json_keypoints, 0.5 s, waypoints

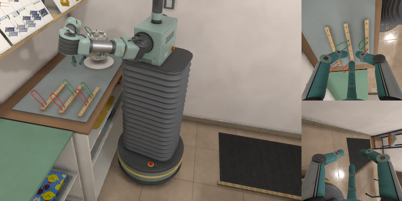R -90 -394 469, -63 -53 -57, -78 42 47, 45, tips 0 -31 147, 27 15 146, -27 16 147. L 426 266 1014, 5 0 -100, -84 -55 -4, 24, tips 0 20 147, 17 -10 146, -17 -10 146. Base. Camera -494 1366 1781, 29 -75 -60, -92 -39 5
{"right": {"points": [-14.6, -330.3, 537.0, -64.2, -407.8, 453.3, -115.3, -380.4, 483.9], "thumb": [0.0, -30.6, 147.0], "index": [26.7, 15.3, 146.4], "middle": [-26.5, 15.8, 146.9]}, "left": {"points": [419.9, 266.4, 1134.2, 407.2, 254.0, 1013.5, 444.1, 278.0, 1015.2], "thumb": [0.0, 20.0, 146.7], "index": [17.5, -10.3, 146.5], "middle": [-17.3, -9.8, 146.4]}, "base": [0.0, 0.0, 0.000]}

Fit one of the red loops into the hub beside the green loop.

{"right": {"points": [-14.5, -330.7, 536.7, -64.3, -408.4, 453.4, -114.8, -380.8, 482.9], "index": [26.4, 15.6, 146.0], "middle": [-27.0, 16.1, 146.5]}, "left": {"points": [381.2, 364.3, 1057.1, 359.4, 359.4, 937.2, 402.3, 368.6, 937.0], "thumb": [0.0, 19.7, 146.8], "index": [17.6, -10.2, 146.4], "middle": [-17.3, -9.4, 146.6]}}
